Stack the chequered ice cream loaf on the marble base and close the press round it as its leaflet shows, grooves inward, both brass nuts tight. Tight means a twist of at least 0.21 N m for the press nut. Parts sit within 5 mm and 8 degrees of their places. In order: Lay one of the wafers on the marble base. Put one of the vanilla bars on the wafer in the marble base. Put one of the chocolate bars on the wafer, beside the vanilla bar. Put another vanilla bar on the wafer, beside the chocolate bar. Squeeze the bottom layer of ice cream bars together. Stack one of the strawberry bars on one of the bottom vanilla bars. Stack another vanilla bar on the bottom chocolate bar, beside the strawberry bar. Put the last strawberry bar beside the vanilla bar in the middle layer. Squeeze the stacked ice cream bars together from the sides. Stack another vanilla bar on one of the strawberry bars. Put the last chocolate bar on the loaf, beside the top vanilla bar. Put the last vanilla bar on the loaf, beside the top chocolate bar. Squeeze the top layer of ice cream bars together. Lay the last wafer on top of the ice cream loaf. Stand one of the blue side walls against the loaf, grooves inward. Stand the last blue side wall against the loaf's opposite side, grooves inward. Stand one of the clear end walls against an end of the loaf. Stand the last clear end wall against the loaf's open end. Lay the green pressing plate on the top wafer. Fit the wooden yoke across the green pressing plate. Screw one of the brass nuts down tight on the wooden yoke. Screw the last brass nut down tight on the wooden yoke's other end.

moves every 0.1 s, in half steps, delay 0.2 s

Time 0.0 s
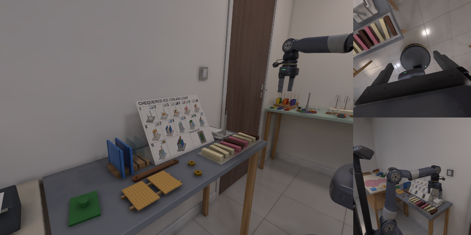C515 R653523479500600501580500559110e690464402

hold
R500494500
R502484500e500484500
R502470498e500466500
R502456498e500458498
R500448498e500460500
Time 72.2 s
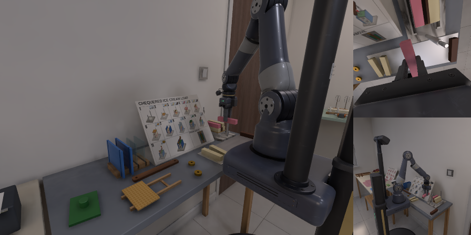C515 R574557476500600500572500570023e587439416

R501436567500502500500
R503454555500502500500
R502472549
R500504547
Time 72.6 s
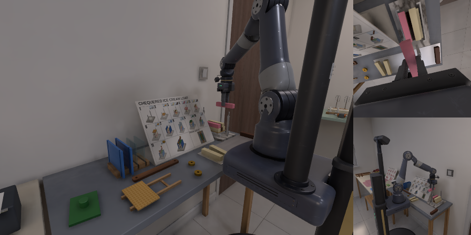C515 R574540492500600500573500568023e588440420

R500538547500502500500
R501570551
R503592553
R502592547502502500500
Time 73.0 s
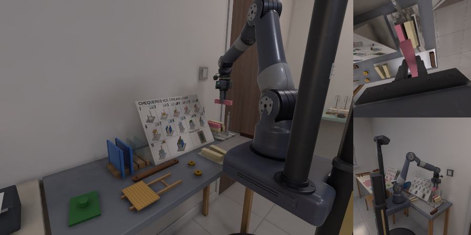C515 R574545502500600499574500568023e586446432

R501582539
R501566531
R502550523
R502532514
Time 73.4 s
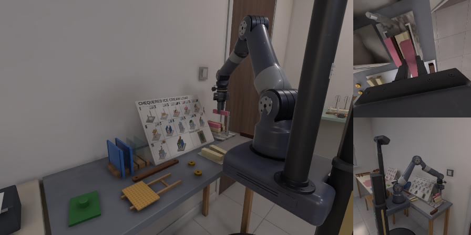C515 R575566512500600499574500567023e585456446

R501520508
hold
hold
hold
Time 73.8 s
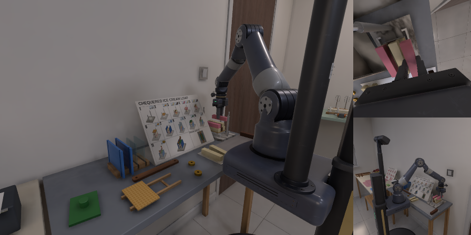C515 R575571515500600500574500567023e584459450

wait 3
R500498498
hold
hold
R500510498
R498524498
R498530498
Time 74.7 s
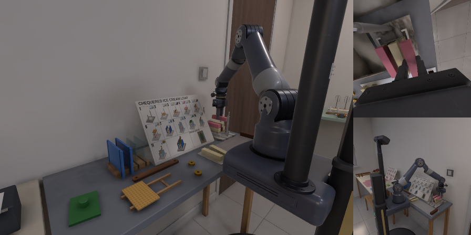C515 R575572515500600500574500567023e584459450

R498526498
R491516490
R486506485
R488502488
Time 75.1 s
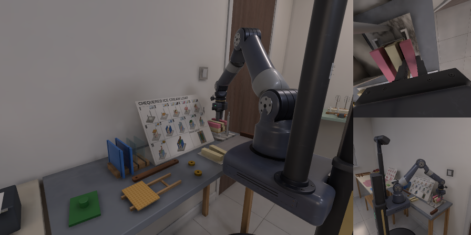C515 R574578514500600500574500567023e583462452

R493502491
R497502493
hold
hold
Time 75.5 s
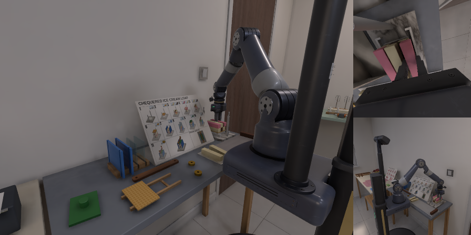C515 R571578512500600500574500567023e582461451

R500498500
R500498500500500500505
hold
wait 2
R500496498
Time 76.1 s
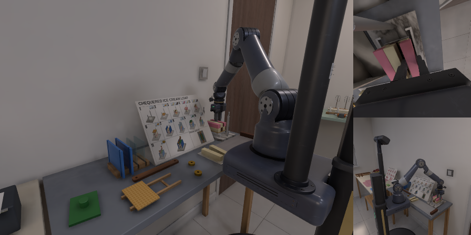C515 R571578512500600500574500567028e582461452

R500486498
R500478498
R500476498
R497478495
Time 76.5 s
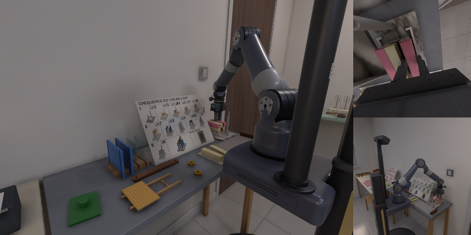C515 R571575512500600500574500567028e582460450

R485486483
R474494473500500500540
R474498475500500500540
R483500483500500500540
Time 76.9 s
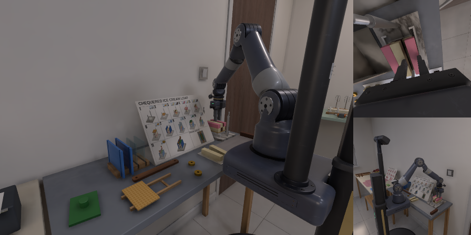C515 R568573509500600500574500567028e581457447

R491500490500500500540
R499498496500500500540
R502498498500500500540
hold
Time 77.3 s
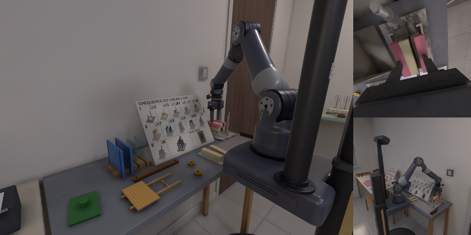C515 R566573507500600500574500567069e580457446

hold
hold
hold
R500502500
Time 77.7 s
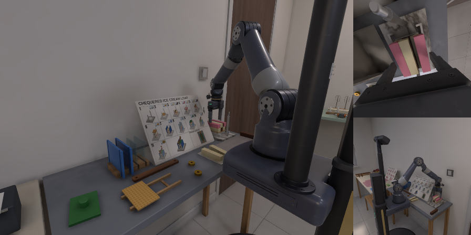C515 R566573507500600500574500567095e580457446

R500512500
R500524498
R500538498
R500544498
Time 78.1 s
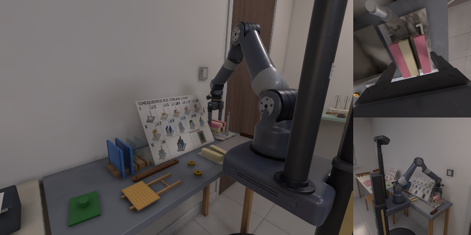C515 R566577507500600500574500567095e579458448

R502536498
R502522498500500502497
R500510498500500502496
R498502498
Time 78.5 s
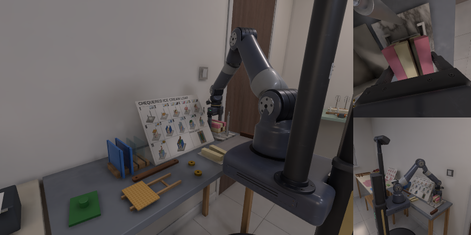C515 R566584507500600500574501567091e579462452

R498498498500500500497
hold
R500498498500500500497
hold
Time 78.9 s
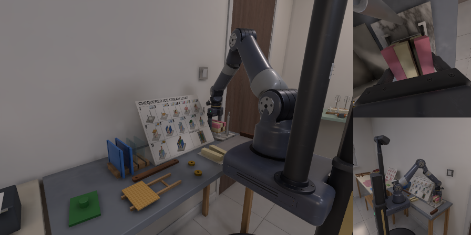C515 R565584506500600499574501567088e578462452

R500500498502500500497
hold
R500498498500500500497
hold
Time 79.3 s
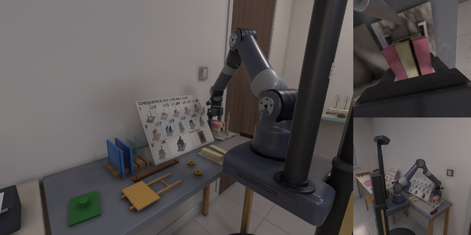C515 R565584506500600500574500567082e578462452

R500498500500500500497
hold
R502500498500500500497
hold
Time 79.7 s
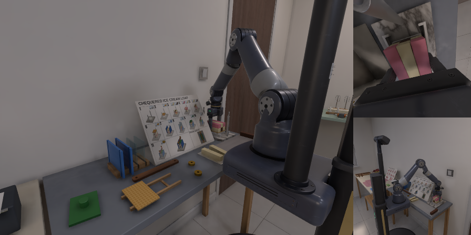C515 R565584506500600500574500567076e578462452

hold
hold
hold
R500500498500500500508
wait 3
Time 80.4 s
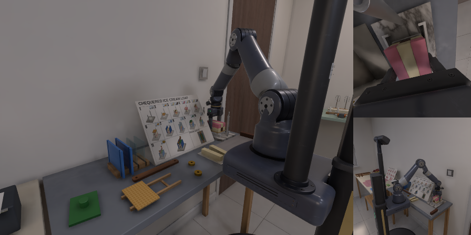C515 R565584506500600500574500567082e578462452

R502488498
R502472498
R500454500
R500442498
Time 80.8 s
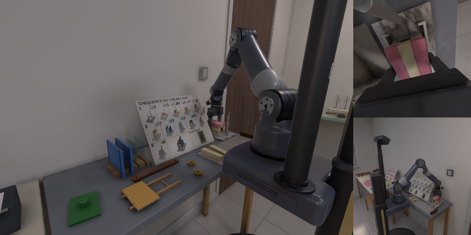C515 R565580506500600500574500567082e579461450

R500438490
R497440471500502500500
R493448446500504500460
R489456421500506500460
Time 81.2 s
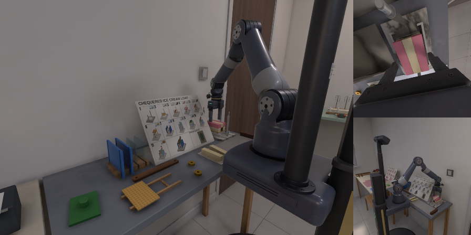C515 R565569504500600500575500566082e580453442

R485478398500506500460
R484506382500508500466
R484528378498508500500
R483540375498508500500
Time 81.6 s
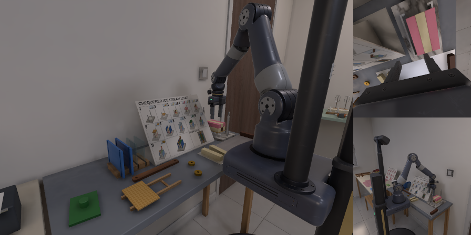C515 R562564483500600501578500563053e580444427

R484546382500508500500
R485546386500508500500
R486544394498508500500
R488540407498506502500
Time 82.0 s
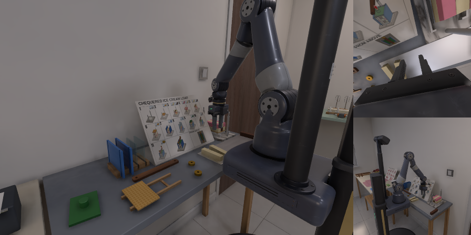C515 R558574456500600501582499558037e577442419

R490534425500504502500
R494528440500504500500
R495520457
R496512473498502502500
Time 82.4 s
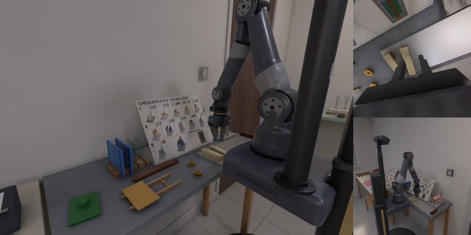C515 R555582439500600501584499554037e571443418

R498506486
hold
R502500498500500500500
hold
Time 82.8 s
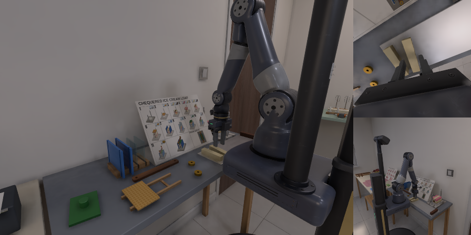C515 R555584435500600500585500553037e568443418

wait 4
R500500502
hold
hold
hold
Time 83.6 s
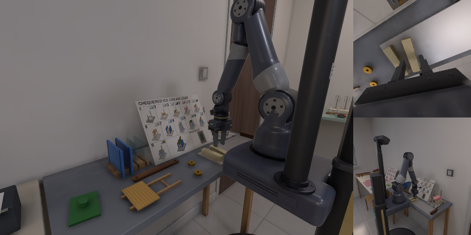C515 R555584435500600500585500553037e568443419

R500512500500500500497
R500526500500502500496
R500534500
R500532500500500500497
R500524500
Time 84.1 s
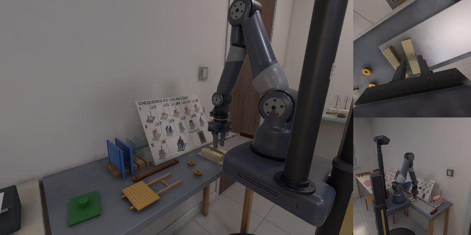C515 R555589435500600500585500553033e564447424

R500514500500500500497
hold
R502500500502500500497
hold
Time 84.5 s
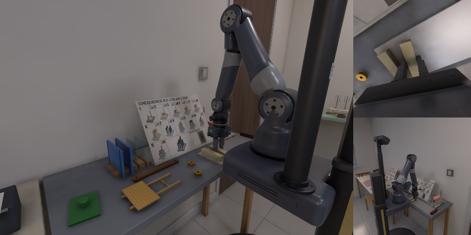C515 R554592435500600500585500553027e561450427

R502500498500500500497
hold
hold
R500500500500500500496
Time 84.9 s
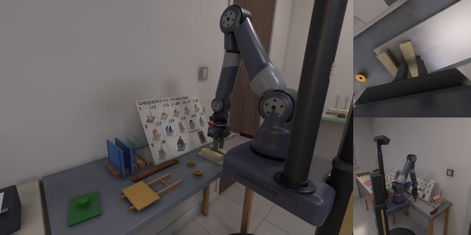C515 R554592435500600500585500553024e561450427

R500500500500500500508
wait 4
R502486500
R503470507
R504458527500498502500
R506448550500496502500
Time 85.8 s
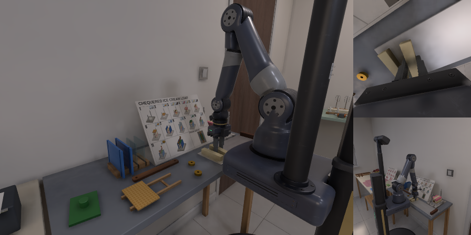C515 R555588437500600500585500553024e564447424

R506436572500496500500
R508428587500494498500
R510424593500492498500
R510426593500492500500
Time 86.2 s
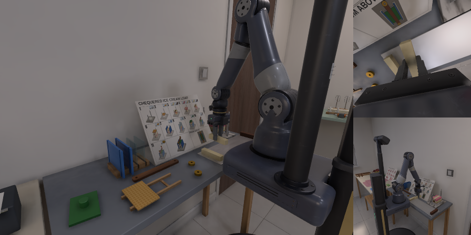C515 R556574453500600500582500557024e575441418

R509428591500494500500
R508434587500494500500
R507442578502494500500
R507454568502494500500
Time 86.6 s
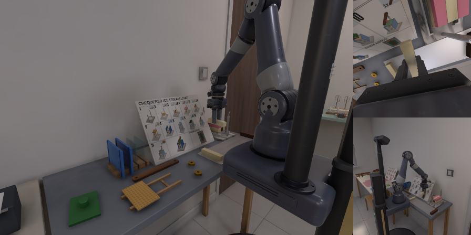C515 R558560470500600499580501560024e581440417

R506468558
R505486552500496498500
R507516556500496498500
R505540564500496500500
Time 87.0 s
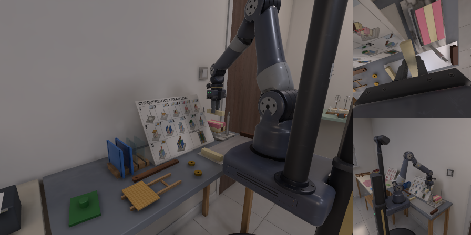C515 R559553485500600500577500564024e581442421

R506552562500496500500
R505552554502496500500
R505544541502496500500
R505534531
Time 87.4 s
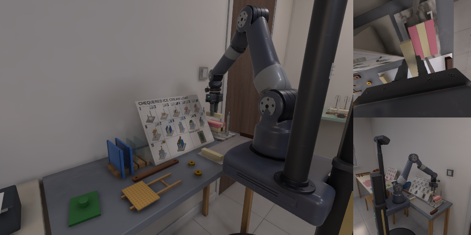C515 R560563497500600500575500566024e579449436

R503524521
R502514513
R501504504500498500500
hold
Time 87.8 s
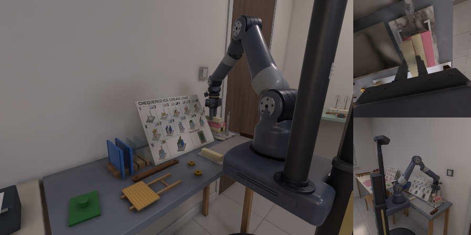C515 R561569502500600500575500566024e578454442

hold
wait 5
R500504498
R500512498
R498514500502500502500
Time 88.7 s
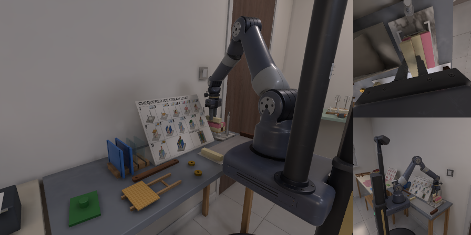C515 R561569502500600500574500567024e578454442

R498510502
hold
hold
R500500498
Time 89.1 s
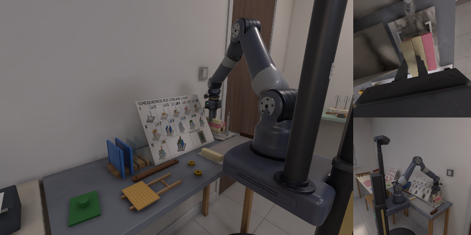C515 R560572503500600500574500567024e577455443

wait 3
R502500498500500500510
R502500498500500500504
R500492498
R500478498
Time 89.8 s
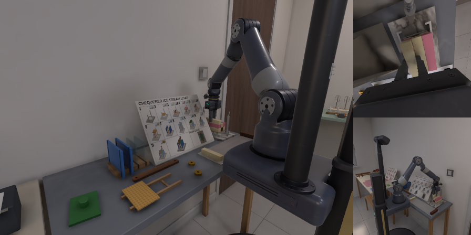C515 R560572502500600500574500567030e577455443

R507464497
R517458497
R536452490500500500509
R562446484
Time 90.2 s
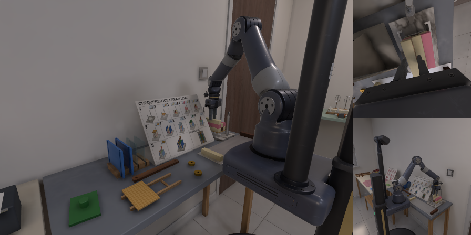C515 R561567502500600500574500567028e579452440

R578444481
R583446480
R576452481498502500500
R566464483
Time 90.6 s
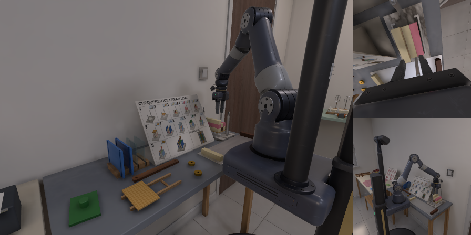C515 R577554498499600501574500567037e587445430

R559486486
R557510485
R560538484
R568568483
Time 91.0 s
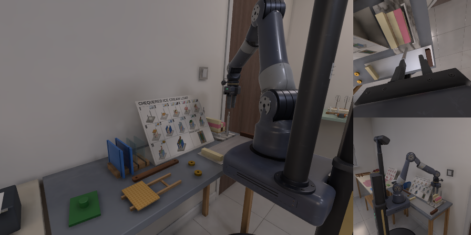C515 R591551495499600500575501566037e593443426

R570584483
R565586485
R555578485
R547570486
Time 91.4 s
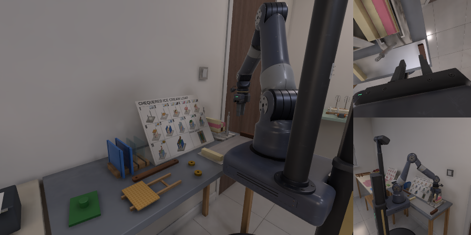C515 R604565492499600500575501566037e599447434

R538558490
R530546491
R521532494
R513520496
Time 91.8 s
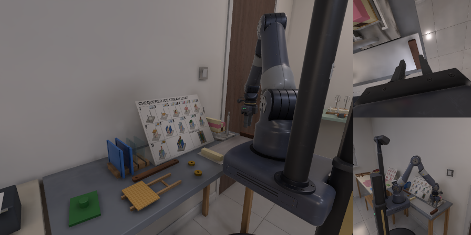C515 R613580490500600500575501566037e604453442

R507510497
R502504498
hold
hold
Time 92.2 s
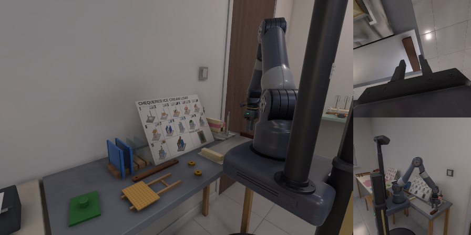C515 R616584489500600500575500566037e606454444

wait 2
R500510500500500500497
R500524502502500500496
R500532502
R500532498500500500497
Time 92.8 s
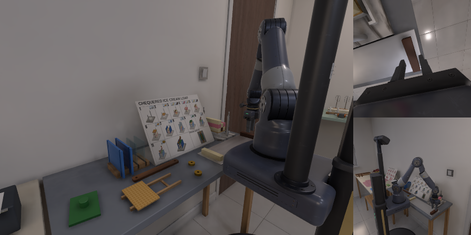C515 R616586489500600500575500566033e606456446

R500524498
R500514500500500500497
hold
R498502498500500500497
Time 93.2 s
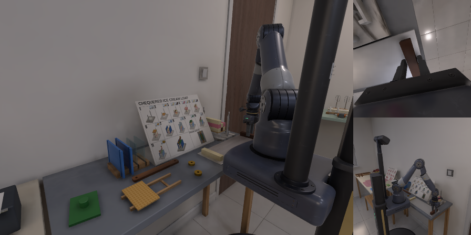C515 R616592489500600500575500566027e607459449

hold
R500500498500500500497
hold
hold
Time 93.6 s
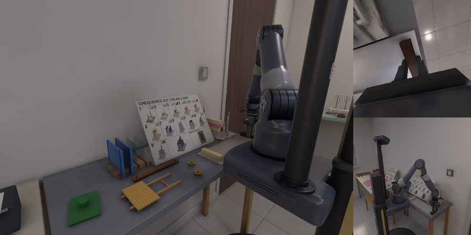C515 R616592489500600500575500566024e607459449

R500500498500500500496
R500500498500500500508
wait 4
R498484500
R491468503
R470454511
R446446521
R424434532
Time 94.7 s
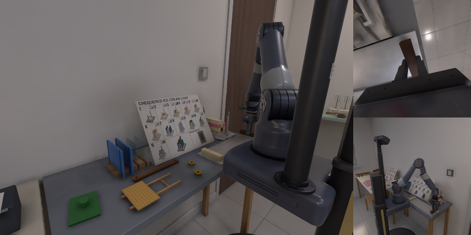C515 R613586490500600500575500566024e605456446

R411426535
R409428535
R413436534
R424448530
